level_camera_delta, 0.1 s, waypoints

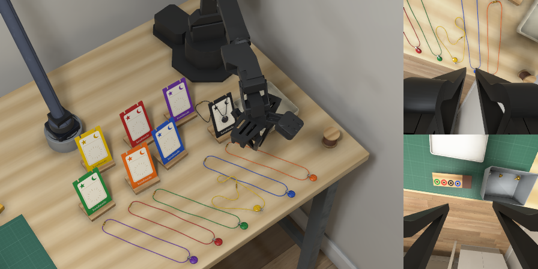R -441 1254 421, -2 100 0, 67 1 74, 66. L 110 1293 892, 10 99 -10, 59 2 81, 14. Camera 1454, -1 81 58, 100 2 0

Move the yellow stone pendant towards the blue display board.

R500500500500500500500 L507563442499496496500
